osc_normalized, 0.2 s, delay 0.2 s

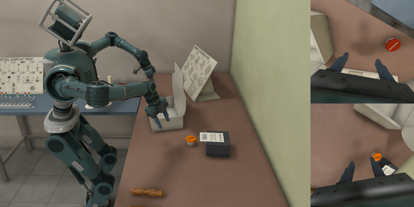R 505 -246 139, 33 0 -94, 74 62 26, 46. L 476 294 116, 31 2 -95, -8 100 -1, 80. Base. Camera 438 -1432 872, 2 88 -47, 100 -5 -4

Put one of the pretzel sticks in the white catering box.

[-0.063, -0.249, -0.039, 0.096, 0.064, -0.415, 0.16, -0.074, 0.233, -0.104, -0.001, 0.064, 0.010, -0.45, 0.000, 0.000, 0.000]
